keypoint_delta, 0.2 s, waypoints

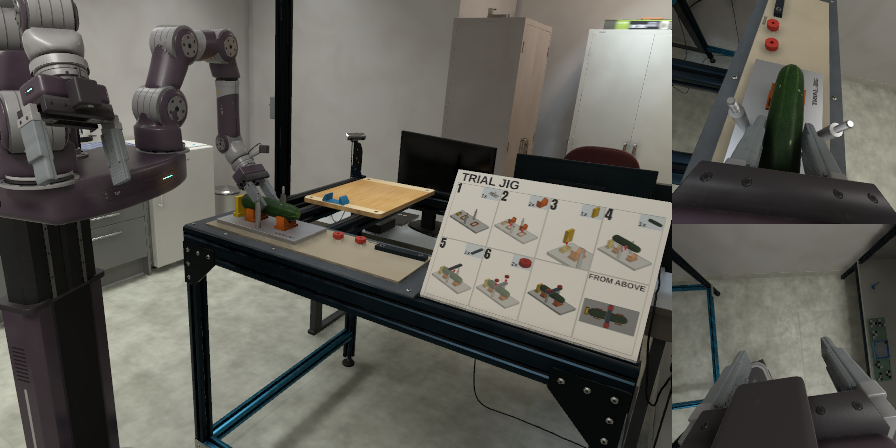R -321 151 634, 30 88 -36, -50 -17 -85, 94. L -181 395 1393, 58 71 -40, -55 -2 -83, 47. Base. Camera 477, 1 31 95, 100 -4 0

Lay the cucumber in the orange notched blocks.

R500500500500500500500500500 L500502499502500505496501496 B500500500
